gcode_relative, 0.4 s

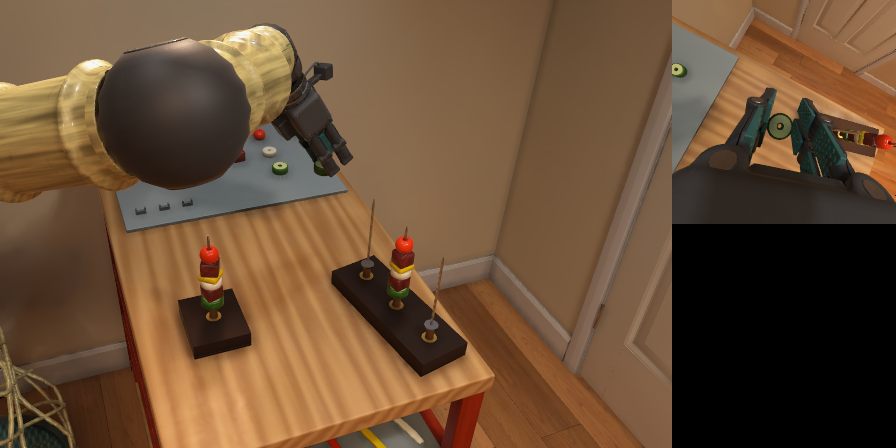R 752 -149 209, 51 7 -86, 14 -99 0, 31. Base. Camera 305 -1060 803, 37 72 -59, 90 -42 5

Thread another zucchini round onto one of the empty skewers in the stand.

G91 G1 X18.1 Y-86.6 Z30.9 A0.0 B0.0 C0.0 S27.5
